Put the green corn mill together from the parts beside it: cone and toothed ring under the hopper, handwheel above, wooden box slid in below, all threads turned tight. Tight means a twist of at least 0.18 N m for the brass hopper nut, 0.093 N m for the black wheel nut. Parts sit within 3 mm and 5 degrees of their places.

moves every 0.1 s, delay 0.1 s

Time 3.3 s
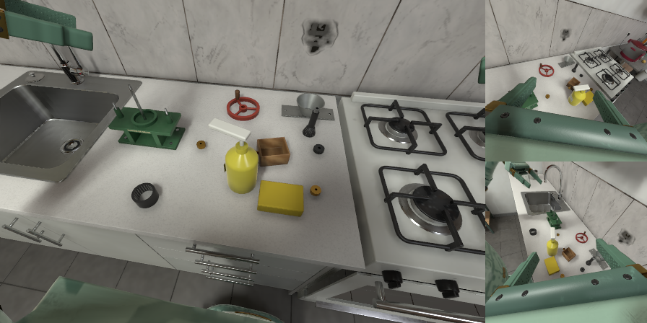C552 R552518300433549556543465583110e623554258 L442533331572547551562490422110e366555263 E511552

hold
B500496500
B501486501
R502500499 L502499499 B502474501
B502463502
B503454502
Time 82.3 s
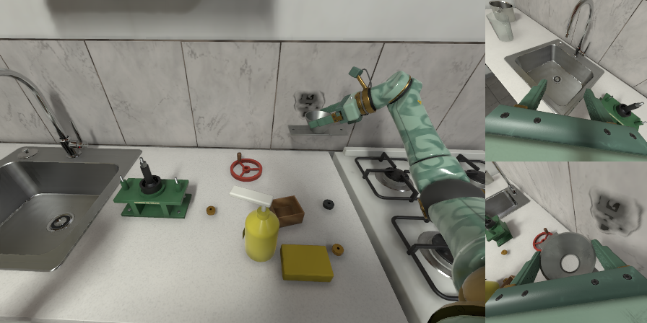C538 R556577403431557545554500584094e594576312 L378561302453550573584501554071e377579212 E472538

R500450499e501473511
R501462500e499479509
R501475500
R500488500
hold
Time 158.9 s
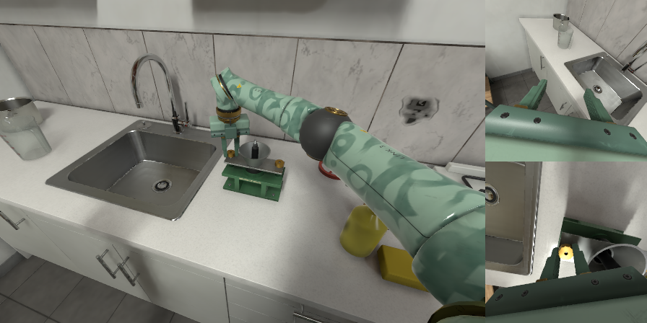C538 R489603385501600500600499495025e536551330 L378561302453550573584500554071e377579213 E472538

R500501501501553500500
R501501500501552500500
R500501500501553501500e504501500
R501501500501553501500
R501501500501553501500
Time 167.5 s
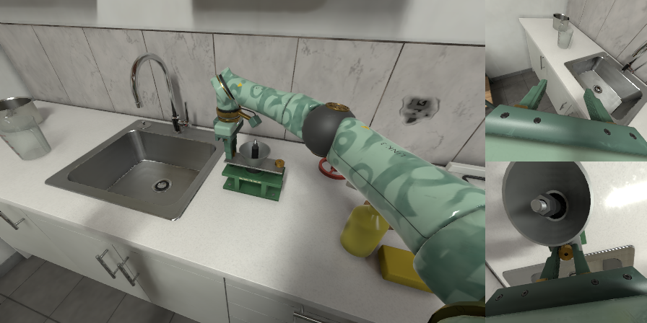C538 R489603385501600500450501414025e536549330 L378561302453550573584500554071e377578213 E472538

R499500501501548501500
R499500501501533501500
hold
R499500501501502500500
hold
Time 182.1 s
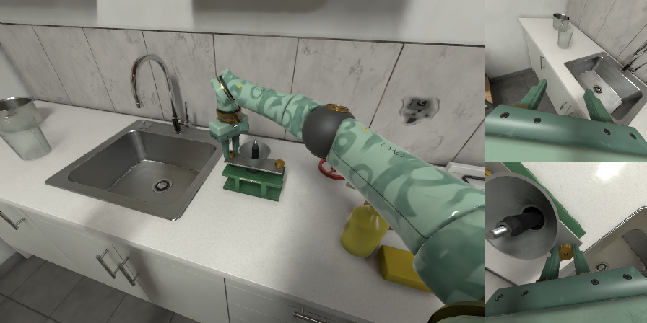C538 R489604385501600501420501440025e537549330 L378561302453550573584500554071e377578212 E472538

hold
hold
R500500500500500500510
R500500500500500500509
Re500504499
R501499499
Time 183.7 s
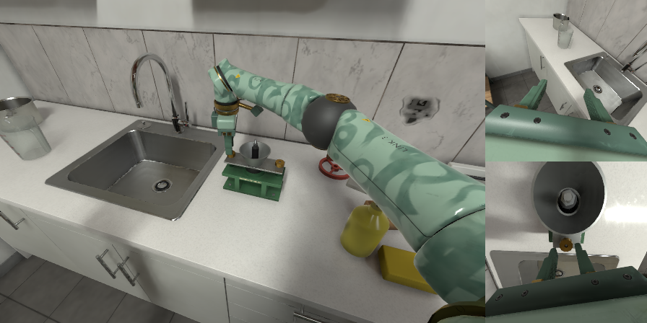C538 R488598385501600501516501401034e535544330 L378561302453550573584500554071e377578213 E472538

R500500499500450499500
R501499499500449499500
R501499500500449499500
R500499500500450500500
R500500499500450500500
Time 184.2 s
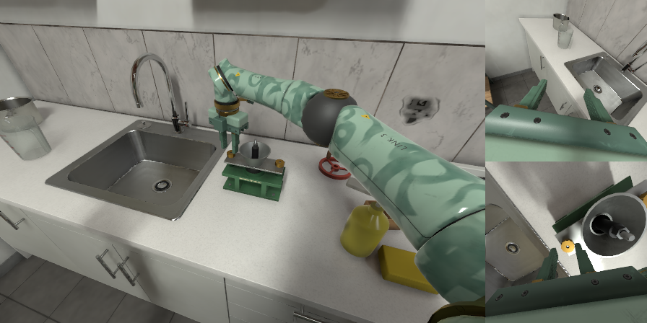C538 R488598385501600501591499458034e535542330 L378561302453550573584500554071e377578213 E472538

R500500500500450499500
R500499500499449499500
R500499499499449499500
R500499499500449500500
R501499500500449500500
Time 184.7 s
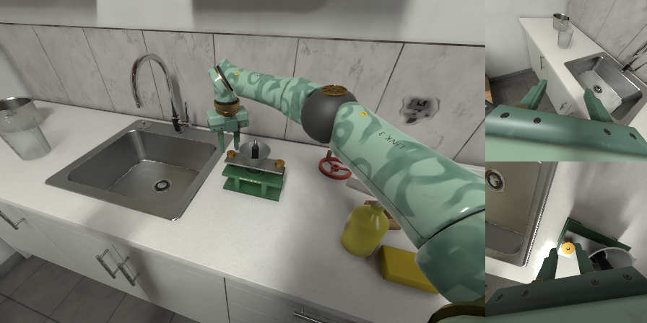C538 R488598385501600501586498551034e535540330 L378561302453550573584500554071e377578212 E472538

R501500500500450499500
R500500499500450499500
R501499499500449500500
R502499499499449500500
R503500499499451499500
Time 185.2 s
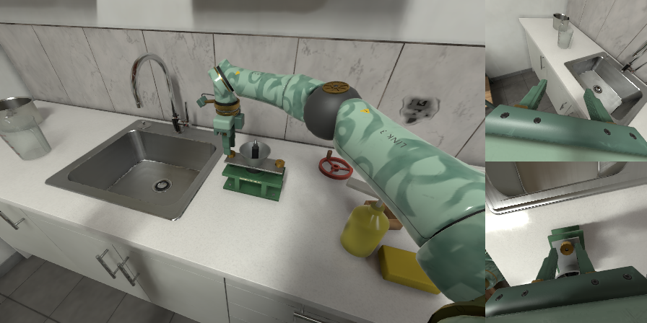C538 R488598385501600502516498599034e536539330 L378561302453550573584500554071e377578212 E472538

R502509499500461499500
R501519500500475500500
R501515500500487500500
R500505500500496500500
hold
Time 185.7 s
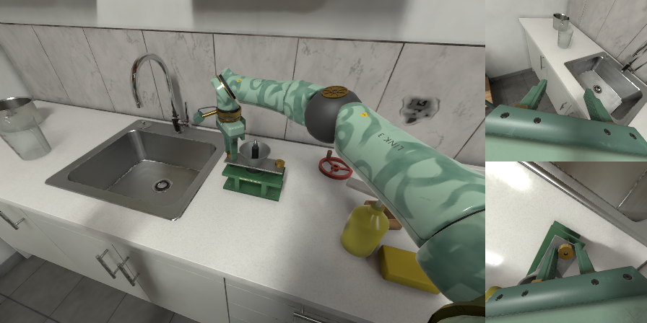C538 R489603385501600501456499590034e537541330 L378561302453550573584500554071e377578212 E472538

hold
R501499499500500500482
hold
hold
hold
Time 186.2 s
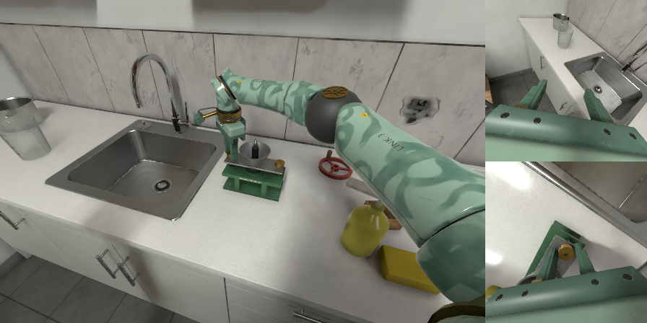C538 R489603385501600501456499590034e537541330 L378561302453550573584500554071e377578212 E472538

hold
hold
hold
hold
R500500500500503500500
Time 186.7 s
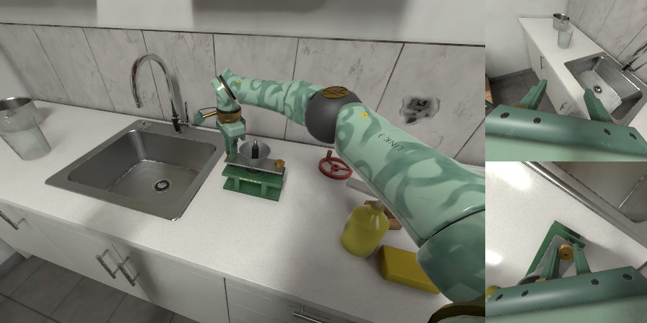C538 R489603385501600501456499590026e537541330 L378561302453550573584500554071e377578212 E472538

R500500500500521500500
R500500500500542501500
R500500500501552501500e502506501
R500500500501554501500
R500500500501554501500
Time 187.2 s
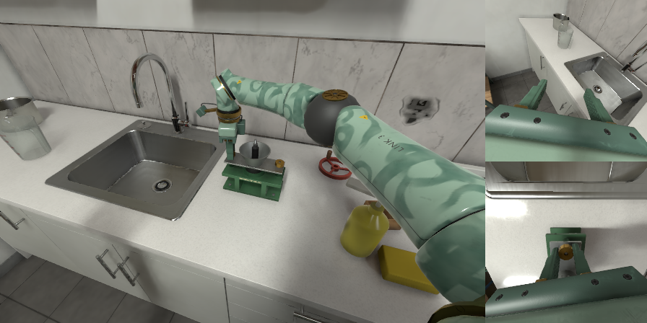C538 R489603385501600501518499598026e537543330 L378561302453550573584500554071e377578212 E472538

R500500500501554501500
R500500500501554501500
R500500500500554501500
R500500500500554501500
R500500500500554501500
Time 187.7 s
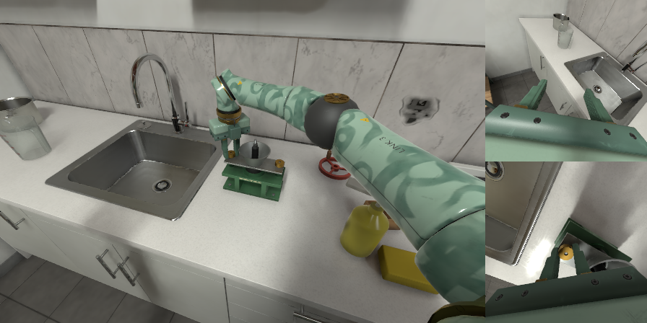C538 R489604385501600501597499525025e537545331 L378561302453550573584500554071e377578213 E472538

R500500500501554501500
R500500500501555501500
R500500500500554501500
R500500500500554501500
R500500500501555501500
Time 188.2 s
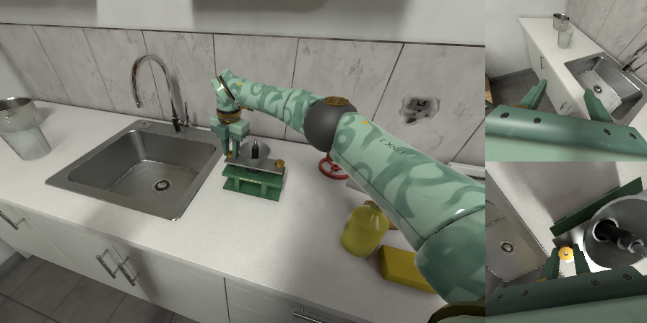C538 R489604385501600501570500429025e537546330 L378561302453550573584500554071e377578213 E472538

R500500500501554501500
R500500500501554501500
R500500500501554501500
R500500500501554501500
R500500500501554501500
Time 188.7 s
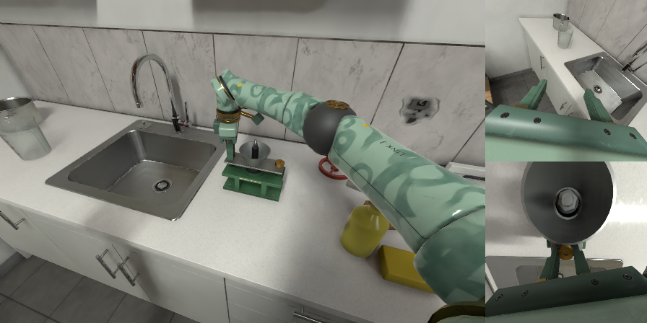C538 R489604385501600501474501403025e537548330 L378561302453550573584500554071e377578212 E472538

R500500500501554501500e500508500
R501500500500552500500
R500500500500533500500
hold
R500500500501502500500
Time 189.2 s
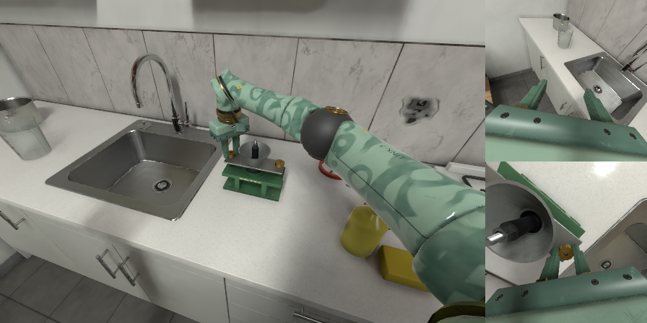C538 R489604385501600501418501443025e536550330 L378561302453550573584500554071e377578213 E472538

hold
R501500500500500500500
hold
R500500500500500500510
R500500500500500500508
hold
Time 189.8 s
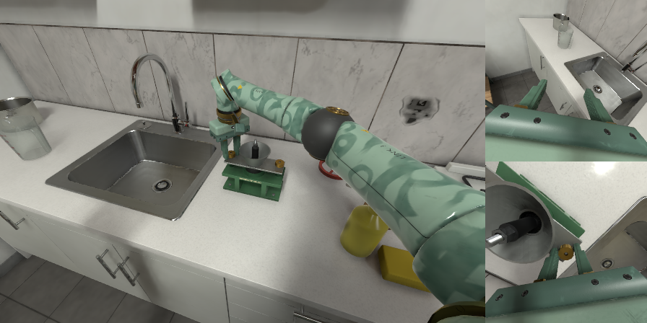C538 R489604385501600501417501444034e536550330 L378561302453550573584500554071e377578212 E472538

hold
R500498499500499500500
R500489499500493500500
R500480499500483500500
R499484499500469500500
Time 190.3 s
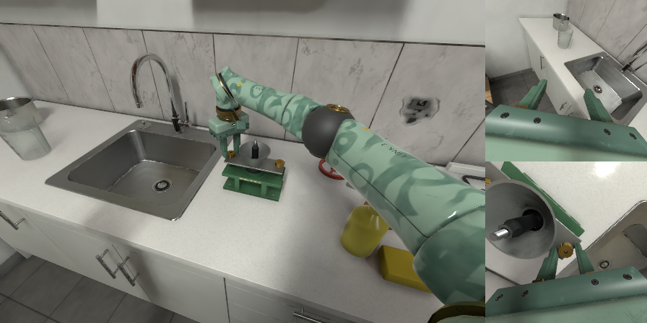C538 R489601385501600501422501437033e537549330 L378561302453550573584500554071e377578212 E472538

R499493500500456499500
R499499501500450499500
R498500500500448499500
R499499499499449499500
R500499500499449499500
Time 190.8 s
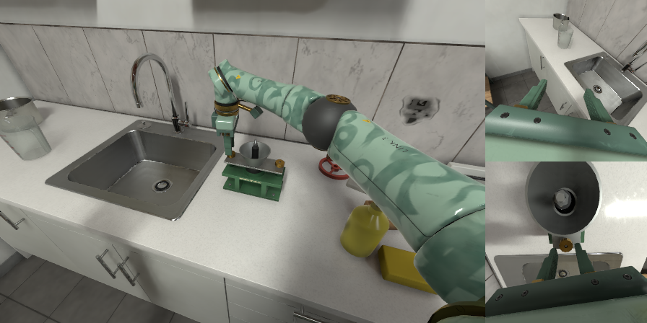C538 R488598385501600501508501400033e535544330 L378561302453550573584500554071e377578212 E472538

R500499500500448500500
R500500499500449500500
R501500500500448499500
R501499500500448499500
R500499499499448499500
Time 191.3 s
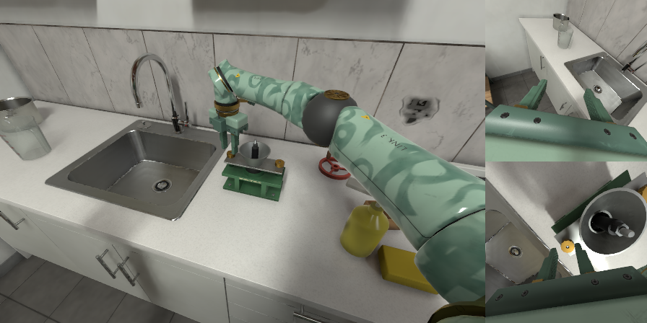C538 R488598385501600501582500443033e536543330 L378561302453550573584500554071e377578212 E472538

R500499499499448500500
R501499500500449500500
R502499500500449499500
R502499499500448499500
R501501499500451500500
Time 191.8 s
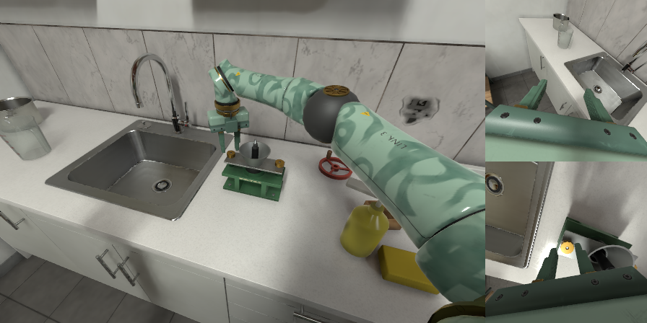C538 R489598385501600501588498547033e536541330 L378561302453550573584500554071e377578212 E472538

R502510499500468500500
R502519499
R501515500500498500500
hold
hold
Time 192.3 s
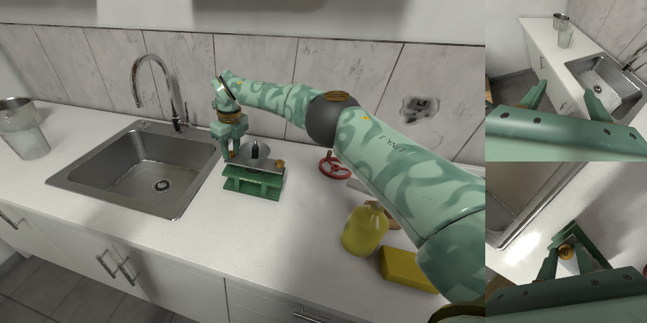C538 R489604385501600501571498570033e537543330 L378561302453550573584500554071e377578212 E472538

hold
R500499499500500500483
hold
hold
hold
